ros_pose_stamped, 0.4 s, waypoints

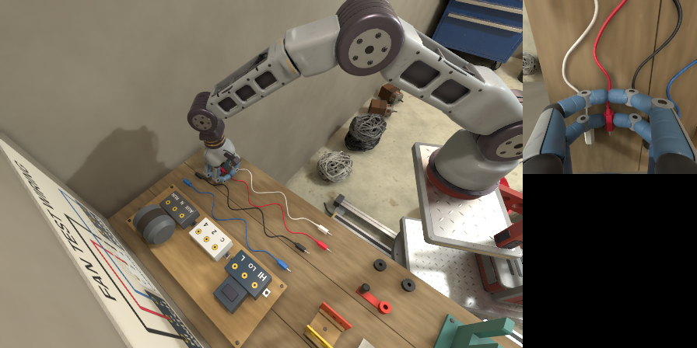R 971 117 1, -5 2 -100, 46 89 0, 0, tips 18 -8 131, 18 5 130, -18 11 129, -18 -14 129. Base. Camera 711 554 655, 18 -57 -80, -97 -24 -5
pose: {position: {x: 0.9710, y: 0.1173, z: 0.0007}, orientation: {x: -0.236, y: -0.971, z: -0.005, w: 0.024}}
gripper: {position: 0.0000}
thumb: {thumb_x: 0.0184, thumb_y: -0.0079, thumb_z: 0.1306}
index: {index_x: 0.0184, index_y: 0.0050, index_z: 0.1305}
middle: {middle_x: -0.0184, middle_y: 0.0114, middle_z: 0.1292}
ring: {ring_x: -0.0184, ring_y: -0.0141, ring_z: 0.1291}
base: {forward: 0.0000, left: 0.0000, turn_left: 0.000}

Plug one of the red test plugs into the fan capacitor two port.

pose: {position: {x: 0.9718, y: 0.1174, z: 0.0181}, orientation: {x: -0.236, y: -0.971, z: -0.006, w: 0.025}}
thumb: {thumb_x: 0.0184, thumb_y: -0.0008, thumb_z: 0.1262}
index: {index_x: 0.0184, index_y: -0.0063, index_z: 0.1233}
middle: {middle_x: -0.0184, middle_y: 0.0023, middle_z: 0.1246}
ring: {ring_x: -0.0184, ring_y: -0.0031, ring_z: 0.1240}
base: {forward: -0.0001, left: 0.0000, turn_left: 0.000}
